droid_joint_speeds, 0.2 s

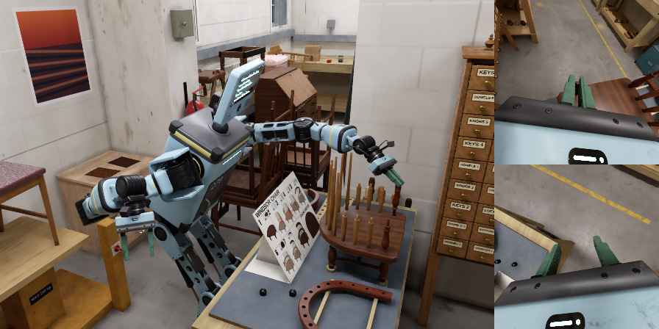R joints 136 137 -74 130 -101 100 37, 169 -633 1054, 31 -36 -88, -77 -64 -1, 62. L joints 127 14 -106 41 -74 31 1, 837 118 1079, 76 -37 -53, -43 -90 0, 8. Torso joints 406. Base. Camera 890 -1379 1755, -40 83 -39, 91 42 -2

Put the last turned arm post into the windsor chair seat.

[0.00, 0.00, 0.00, 0.00, 0.00, 0.00, 0.00, 0.44, -0.04, 0.01, 0.01, 0.03, 0.00, -0.07, 0.01, 1.00, 0.000, 0.000, 0.000, 0.00]
